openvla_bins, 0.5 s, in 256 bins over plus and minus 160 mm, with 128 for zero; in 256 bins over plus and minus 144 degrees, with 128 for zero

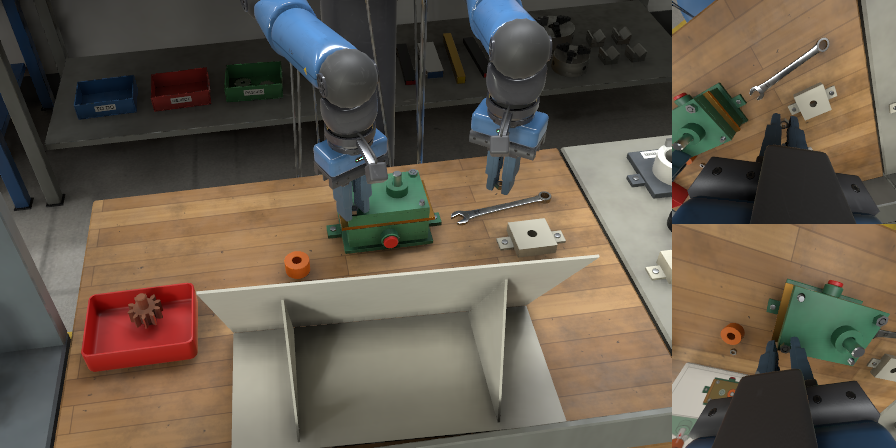R 25 -27 1104, 4 71 70, 84 -41 36, 20. L 245 -64 1100, 4 72 70, 87 32 -38, 12. Base. Camera 839, -4 -72 -70

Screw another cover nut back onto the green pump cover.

128 128 128 126 97 98 55 128 128 128 128 128 128 1 128 128 128
